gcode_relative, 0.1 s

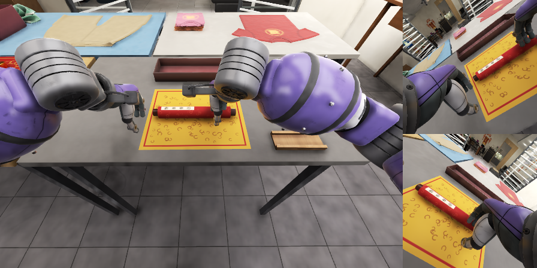R 522 -42 61, 0 0 -100, 100 3 0, 40, tips 15 19 124, 21 75 126, 4 74 125, -13 75 122. L 487 169 73, 0 0 -100, -100 0 0, 40, tips 15 -20 124, 21 -74 125, 4 -75 125, -12 -75 122. Base. Camera 191 0 390, 62 0 -79, 0 -100 0

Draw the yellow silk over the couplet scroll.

T1 G91 G1 X-11.7 Y-13.7 Z-6.3 A0.0 B0.0 C0.0 S40.6
T2 G91 G1 X-2.4 Y-10.0 Z-9.0 A0.0 B-0.1 C0.5 S40.3
